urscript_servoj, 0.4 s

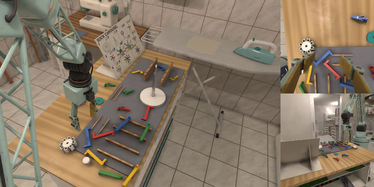R joints -11 23 126 6 36 -64, 560 128 950, -10 5 -99, 93 -35 -11, 92. Torso joints 60. Base. Camera 70 -247 1726, 68 15 -72, 24 -97 3
servoj([-0.1961, 0.4045, 2.2029, 0.1119, 0.6282, -1.1126])
rq_move(121)
set_torso([0.060])
set_base([0.000, 0.000, 0.0000])

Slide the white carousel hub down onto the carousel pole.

servoj([-0.2638, 0.3879, 2.3223, 0.2466, 0.5645, -1.6705])
set_base([0.000, 0.000, 0.0001])
